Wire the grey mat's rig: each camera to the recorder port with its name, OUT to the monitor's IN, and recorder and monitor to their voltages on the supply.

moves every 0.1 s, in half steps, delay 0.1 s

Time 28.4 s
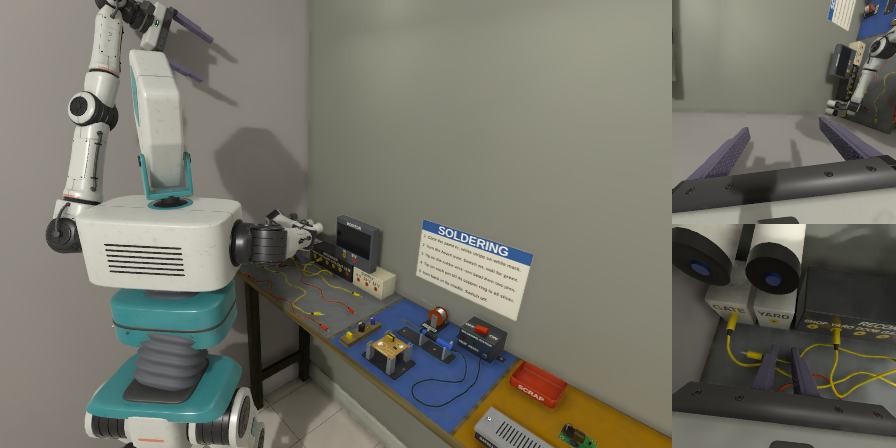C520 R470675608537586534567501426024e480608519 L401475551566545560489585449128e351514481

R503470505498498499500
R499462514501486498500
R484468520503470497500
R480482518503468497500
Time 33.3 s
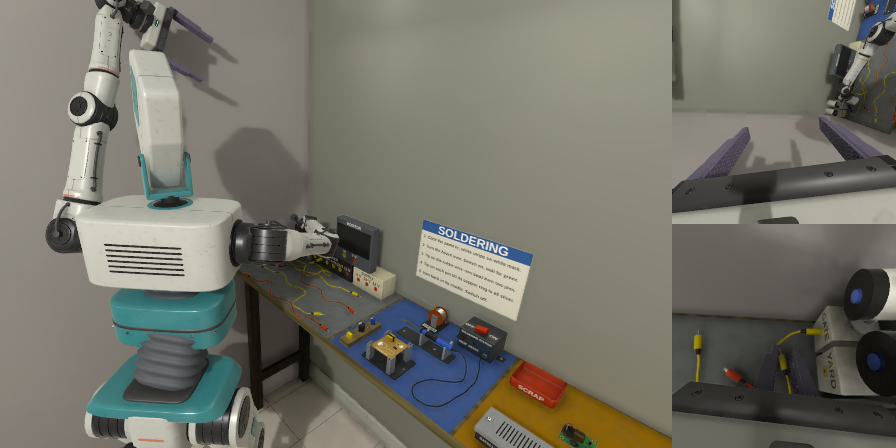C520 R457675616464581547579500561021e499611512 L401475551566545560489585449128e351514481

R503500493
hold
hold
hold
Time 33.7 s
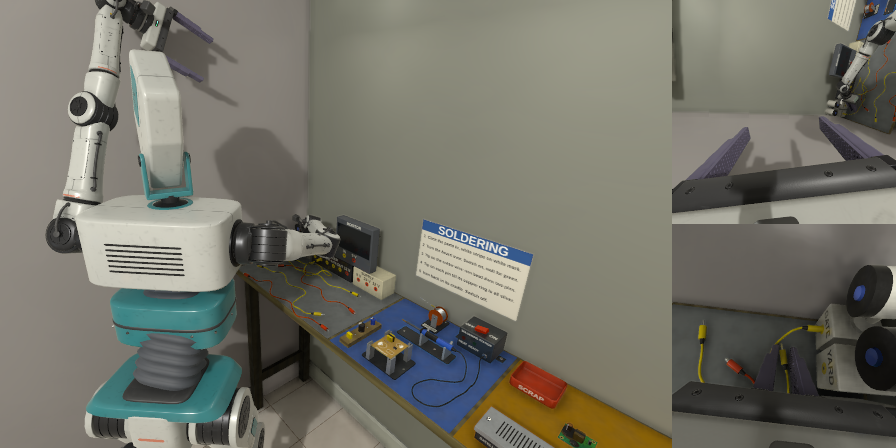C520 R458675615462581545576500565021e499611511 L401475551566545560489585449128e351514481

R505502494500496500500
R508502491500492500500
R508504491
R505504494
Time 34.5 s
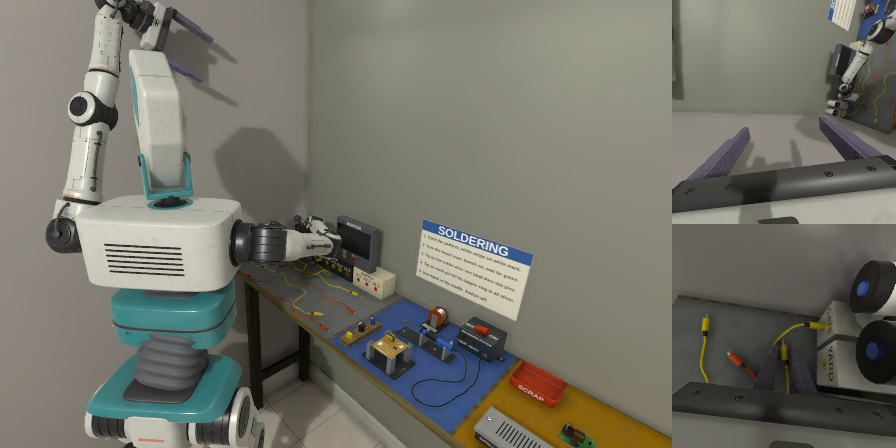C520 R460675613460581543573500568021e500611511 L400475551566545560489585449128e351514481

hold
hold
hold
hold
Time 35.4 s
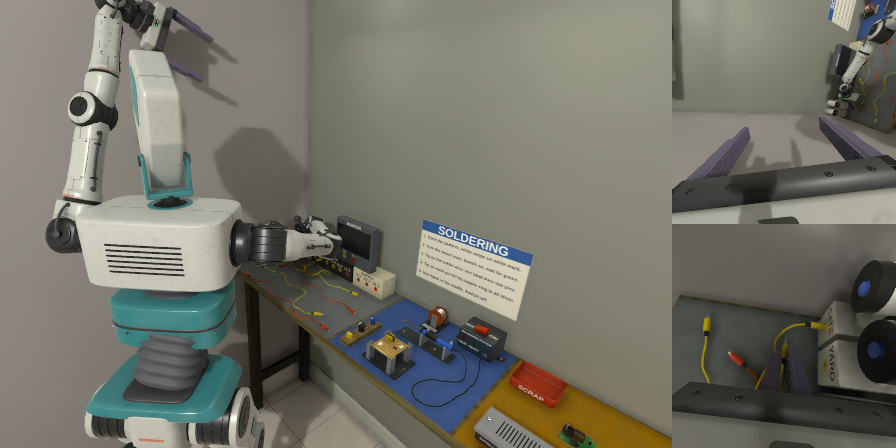C520 R459675613460581543573500568010e500611511 L400475551566545560489585449128e351514481

R502470501497530507500
R503478500494544511500
R503482500494552513500
R504484501493556515500
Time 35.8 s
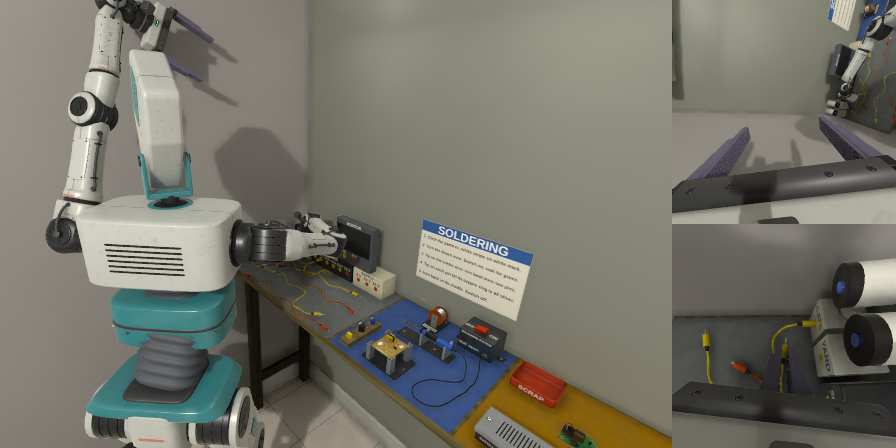C520 R460671613467581548586505551010e505609509 L401475551566545560489585449128e351514481

R503488500495558516500
R506488499497558516500
R507490498500558516500
R508490499500558516500
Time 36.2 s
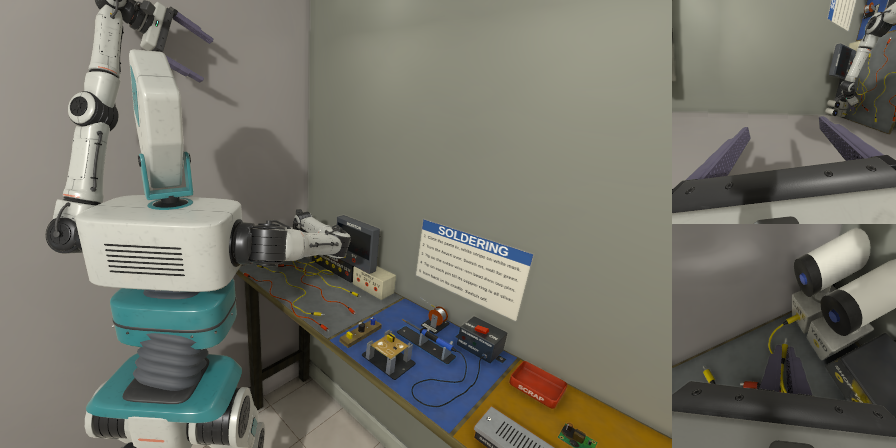C520 R461668613480580557598517510010e508608507 L401475551566545560489585449128e351514481

R508494499502558517500
R510496500505558517500
R511500499506558515500
R513502500506558515500
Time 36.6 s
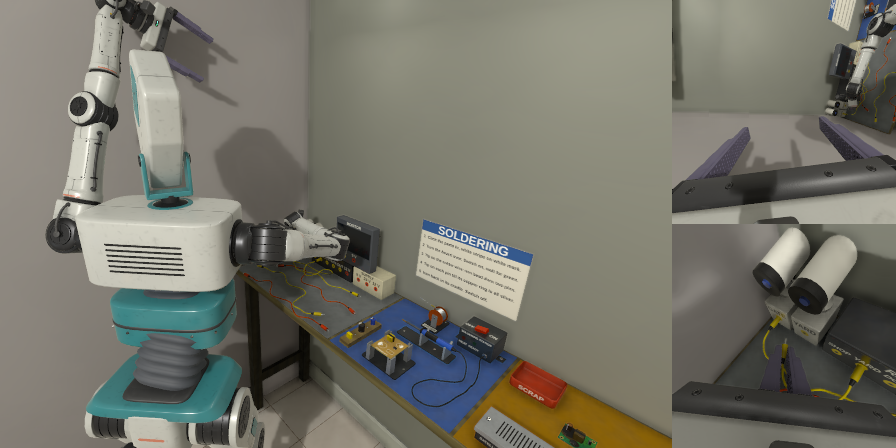C520 R463666612497577563590529469010e507611507 L401475551566545560489585449128e351514481

R512504502507552513500
R512506504508546509500
R511506506506534505500
R511506506505520504500
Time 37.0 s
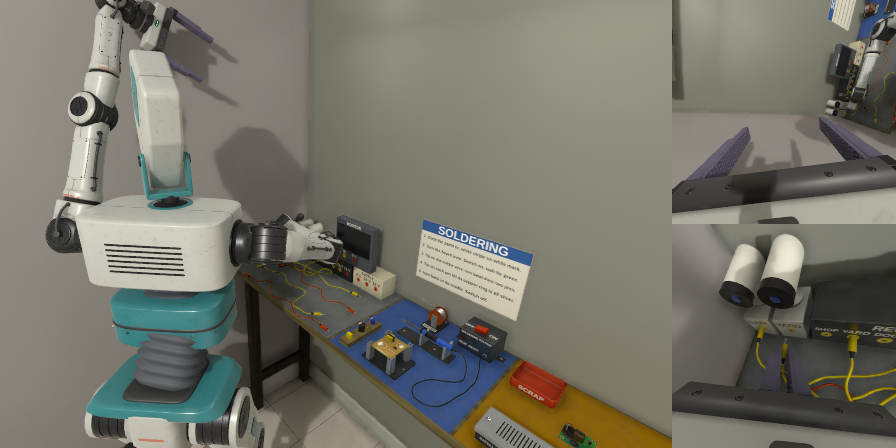C520 R466667613513575565571538441010e501615509 L401475551566545560489585449128e351514481

R511504506502510504500
R508504506
R505502504500500500500
R502500501
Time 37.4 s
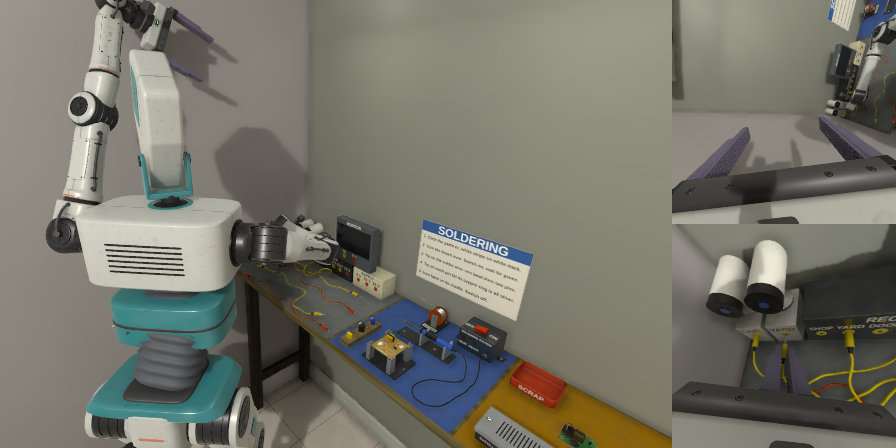C520 R468668614520574564561542433010e498616510 L401475551566545560489585449128e351514481

hold
hold
R500500503
R503500505
R506498508
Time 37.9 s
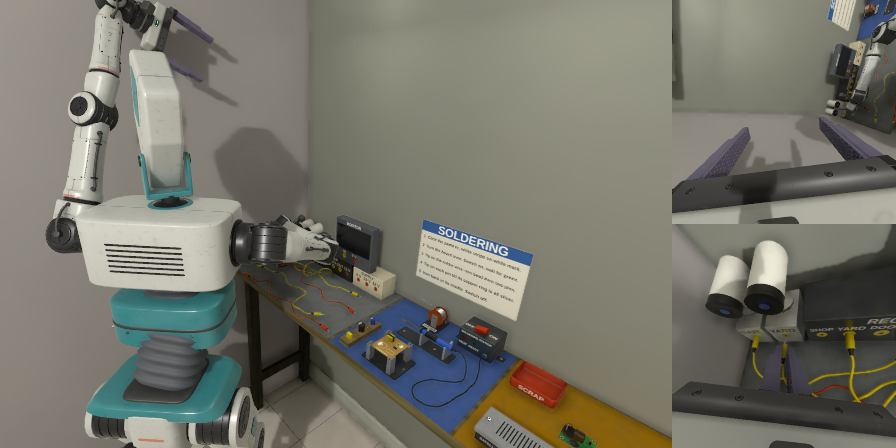C520 R468668615520574564561542433010e498616510 L401475551566545560489585449128e351514481

R509498508
R512500510
R517500514
R520498519
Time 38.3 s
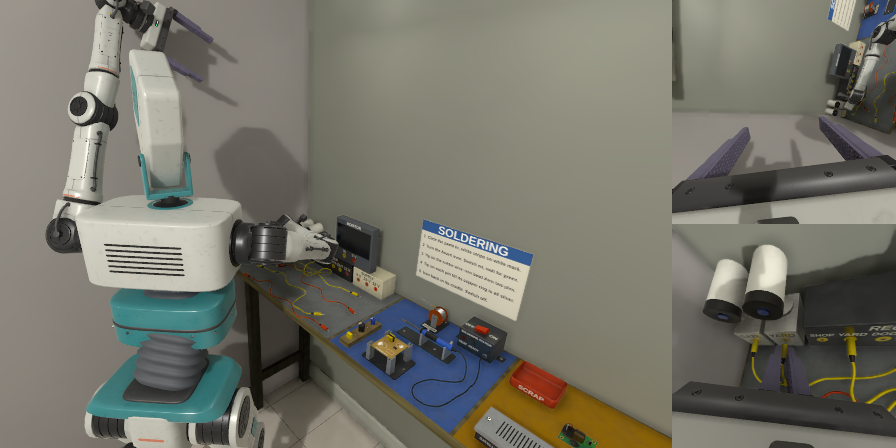C520 R470668617520574564562542433010e498615510 L400475551566545560489585449128e351514481

R525498523
R530498527
R533498529 L502502504
R534498531
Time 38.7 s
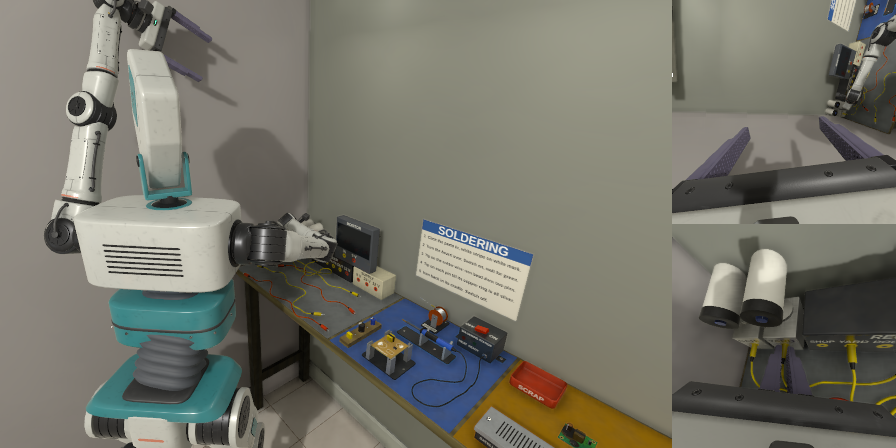C520 R472668618518576563562541433010e497614511 L400474550566544560489586449128e351514481

R531498528
R514498514
R501498498e508500496 L506504508
R497498497 L502502504
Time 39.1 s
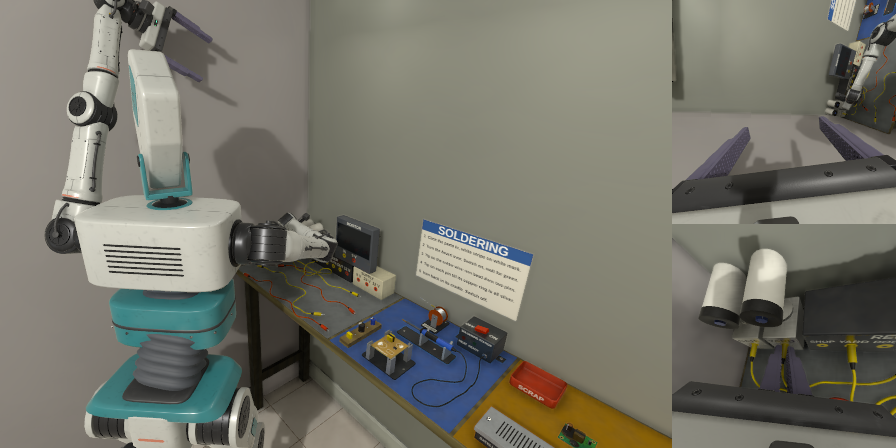C520 R472668618519575563561541433010e497614511 L400475551566545560489585449128e351514481

R497498497
hold
hold
R497496497500500500514
hold
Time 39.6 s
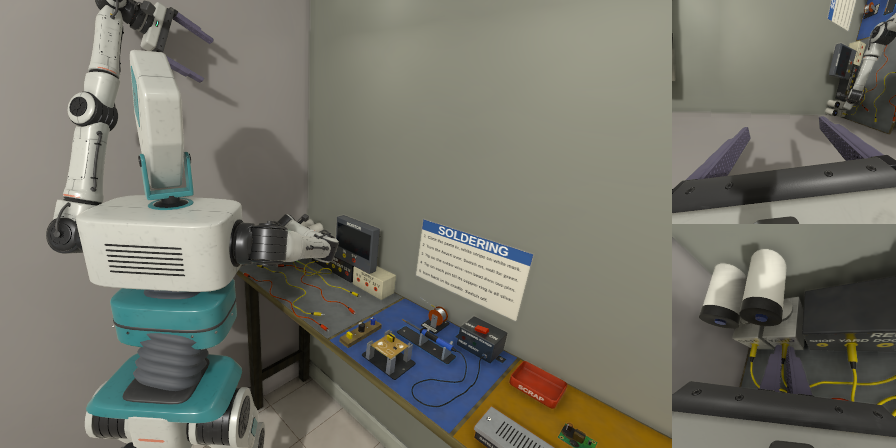C520 R472668618520574564561542433010e498614511 L401475551566545560489585449128e350514481

hold
hold
R503498497
R500484487498500499500 L502500501
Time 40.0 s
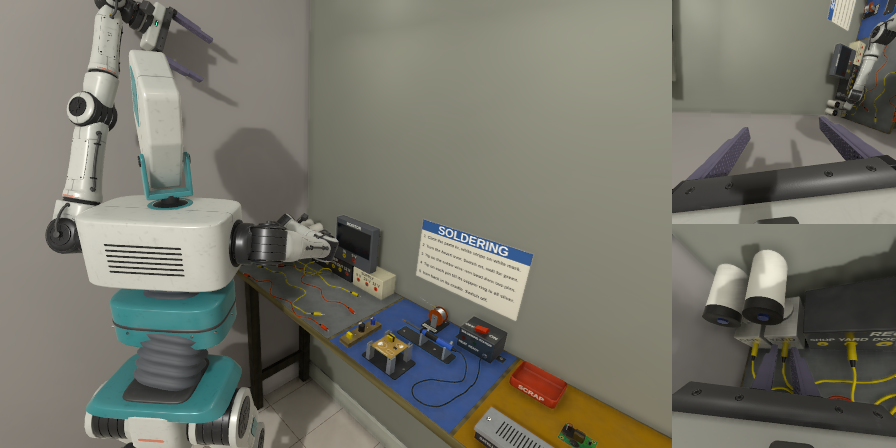C520 R471668618520574565562542433024e498614511 L400475551566545560489585449128e350514481

R499466476497498495500
R505456463489490478500
R518458450482484462500
R525466441474478456500
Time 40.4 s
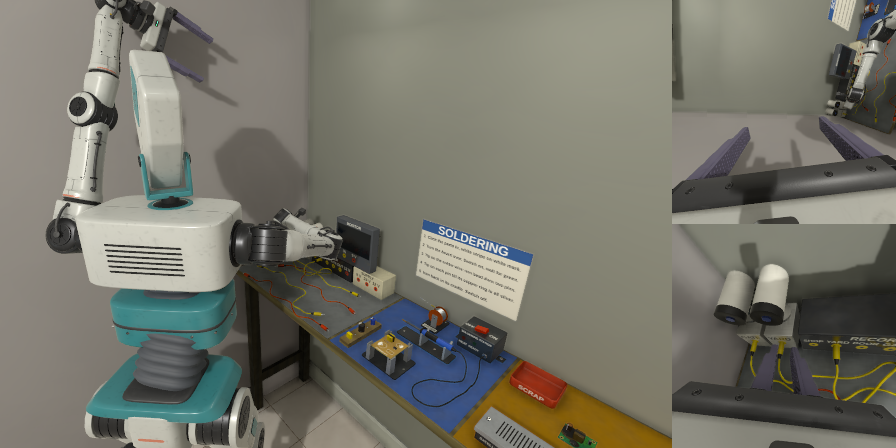C520 R472660611525574562569531435024e501611510 L400475551566544560489585449128e350514481

R533474437468476454500
R539482436464476455500
R541490433460476457500
R544494433456476462500
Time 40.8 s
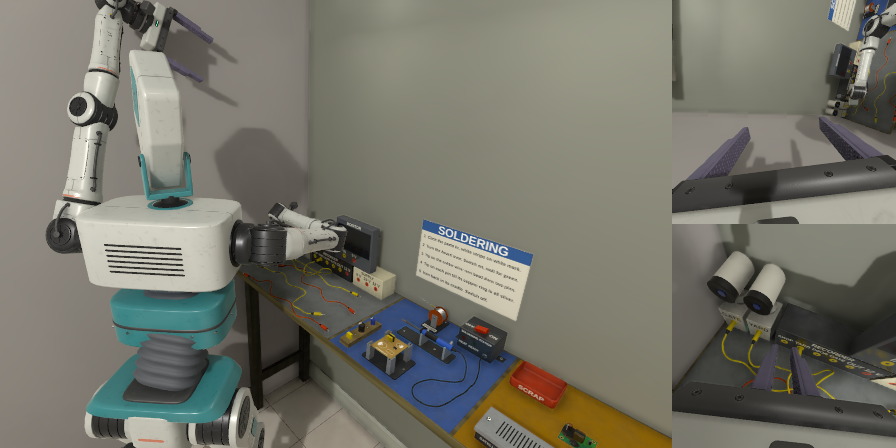C520 R480655597541576550584491446024e505605510 L400475551566544560489585449128e350514481

R543496434454474465500
R545500436453474469500
R545502436452474474500
R546502434449474477500
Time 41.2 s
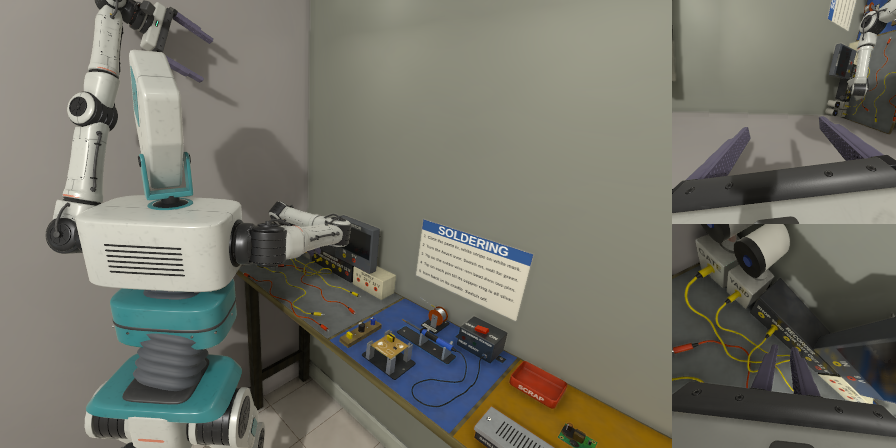C520 R490654583552578533585454473024e508600510 L400475551566544560489585449128e350514481

R545504436448474481500
R545506436447474485500e516466493
R545508436446474487500e518462491
R547510435447474493500e519464490 Le506500499
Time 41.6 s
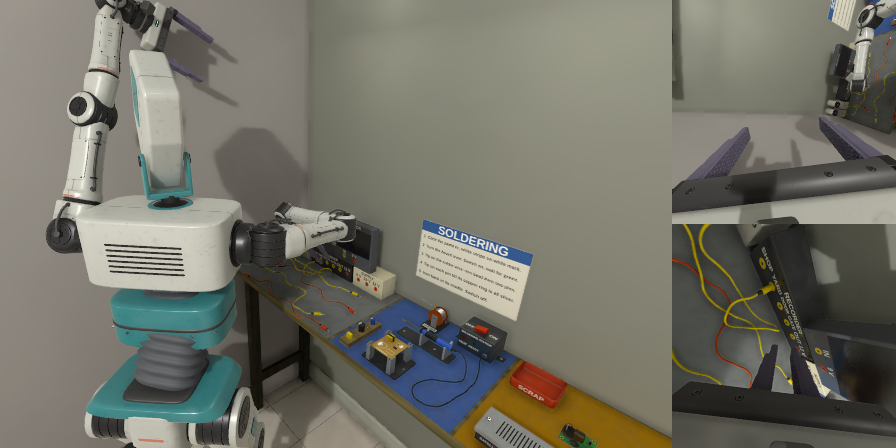C520 R500655569559580514579440512024e513594507 L401475551566545560489585449128e350514481

R546512437446472497500e519464487
R548512438446472503500e520468485
R546514437445474507500
R545518439447474511500
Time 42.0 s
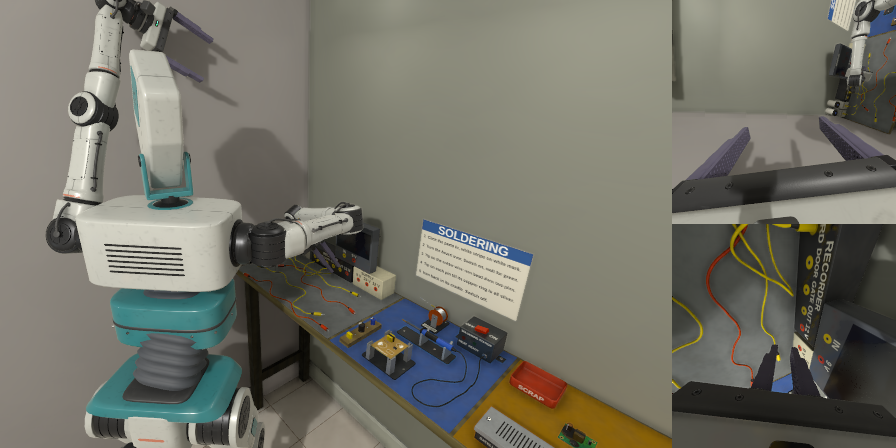C520 R510658555559580493571452551024e517587504 L400475551566545560489585449128e351514481

R546522440449472515500
R547524443451472519500
R542526449455474520500
R534526461466480516500
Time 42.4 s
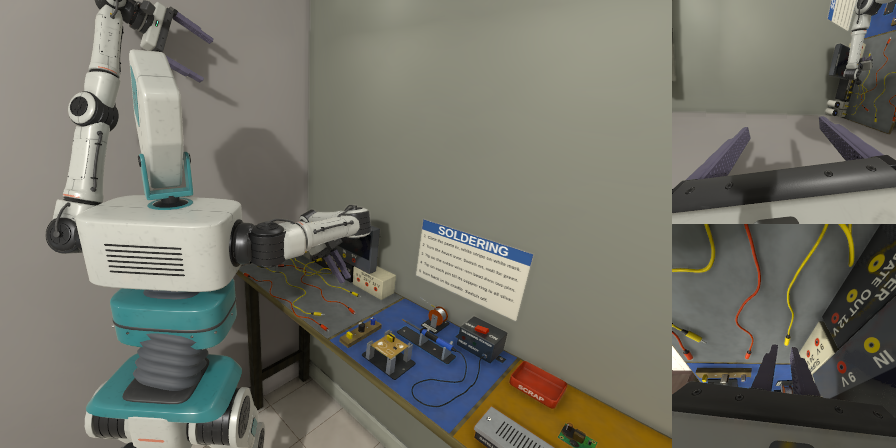C520 R521663542553581474561485578024e523587499 L401475551566545560489585449128e351514481

R526524475478488511500
R516518487491494505500
R508512496
R503506500
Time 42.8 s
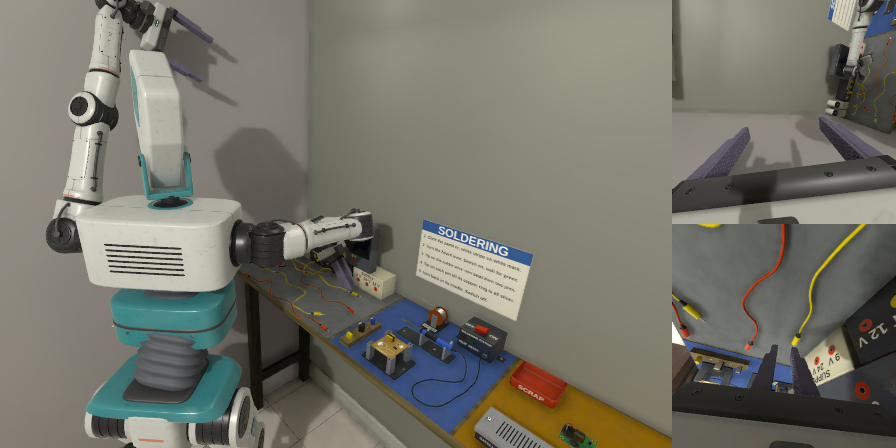C520 R525667537550580467555500583024e525589496 L401475551566545560489585449128e351514481

hold
hold
R510502513
R518506522
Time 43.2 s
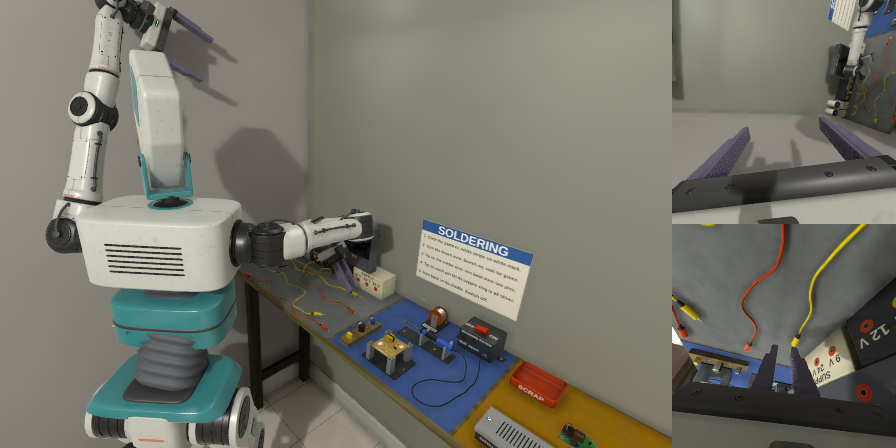C520 R526668537550580467555500584024e525589496 L400475551566545560489585449128e351514481

R515514520
R510520513
R505526507
R502530501
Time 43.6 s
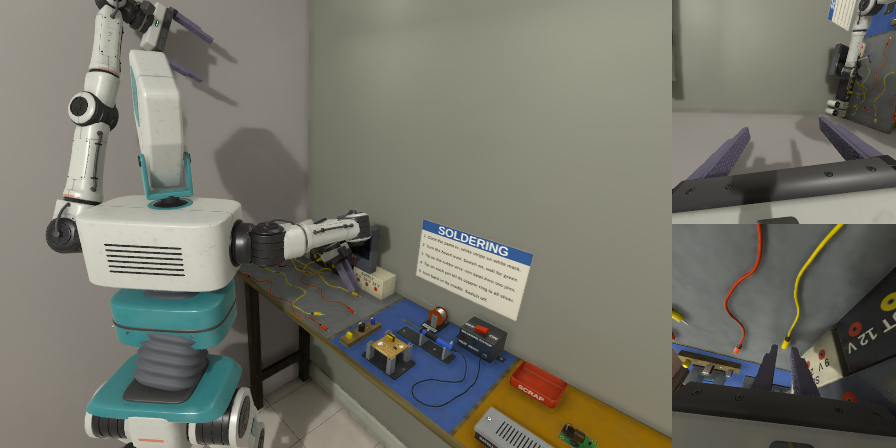C520 R529671541550580467555500583024e523591498 L400475551566545560489585449128e351514481

R500526500
R500514500500500500476
R500506500
hold
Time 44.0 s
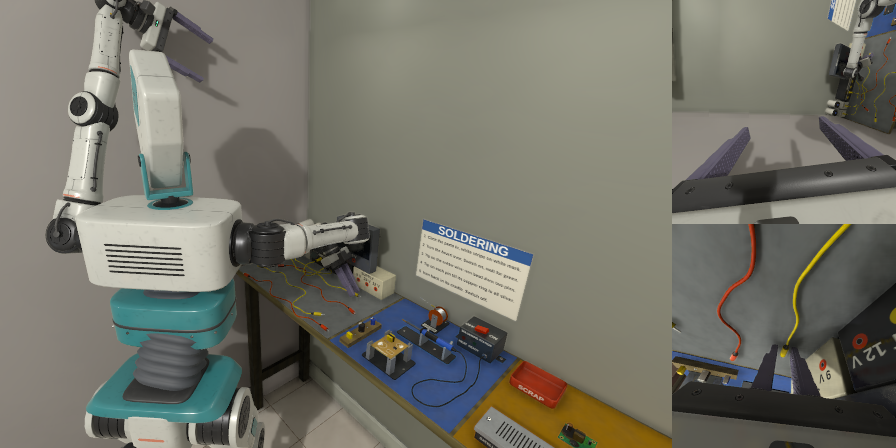C520 R529675541550580467555500583024e522593499 L400475551566545560489585449128e351514481

R500504500502500501500
hold
hold
R500502500
R496486505501496498500
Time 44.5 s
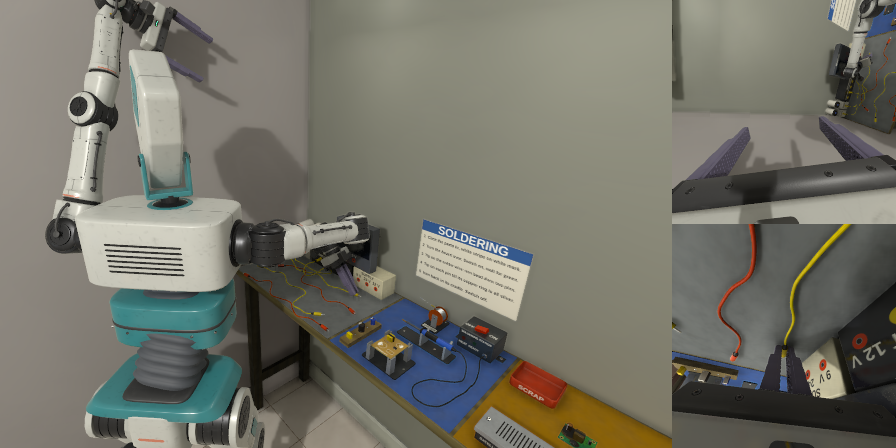C520 R529675541550580467555500583010e522593499 L400475551566545560489585449128e351514481

R490466512503488500500
R481454523505472497500
R472456534508458496500
R465466543511448496500
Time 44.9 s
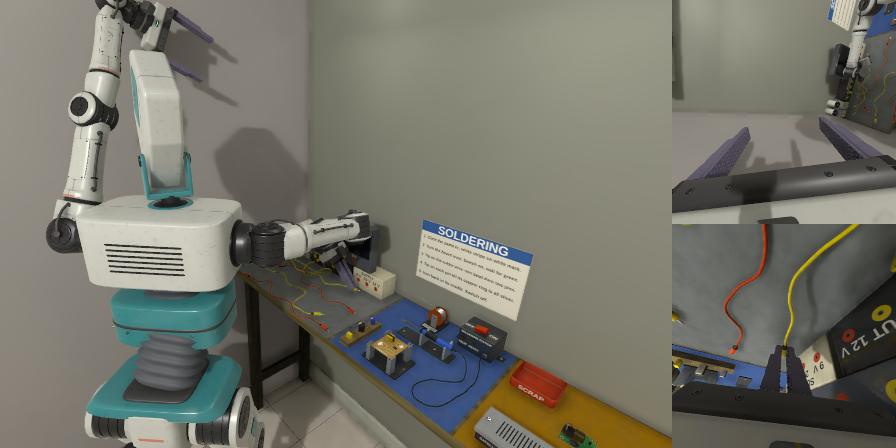C520 R527671543552581472549498587010e523590498 L401475551566545560489585449128e351514481

R460474550511444496500
R457480553513444497500
R455484556513444500500
R456492557512442502500e510486488
